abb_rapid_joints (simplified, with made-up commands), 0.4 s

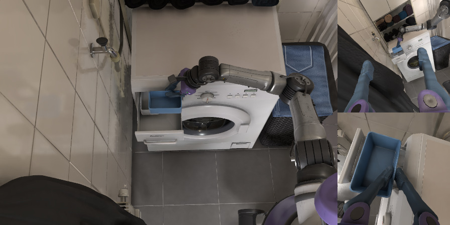R joints -17 58 33 105 -115 69 -4, 454 -586 146, 64 0 -77, -1 -100 -1, 2. L joints 44 22 -16 109 -72 74 -45, 447 60 397, -6 -100 -7, -98 8 -20, 100. Torso joints 170. Camera 424 41 1458, 2 -38 -92, -100 2 -3
T_ROB_R: MoveAbsJ [-17.4,57.7,33.4,104.5,-114.9,68.9,-3.9], v10, fine, tool0;
T_ROB_R: g_MoveTo 1.7;
T_ROB_L: MoveAbsJ [44.2,22.0,-16.0,108.6,-72.1,74.2,-45.3], v10, fine, tool0;
T_ROB_L: g_MoveTo 100.0;
Set_torso [169.8];

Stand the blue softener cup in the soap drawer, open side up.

T_ROB_R: MoveAbsJ [-15.4,57.0,28.3,107.5,-118.5,67.2,0.5], v100, fine, tool0;
T_ROB_R: g_MoveTo 0.0;
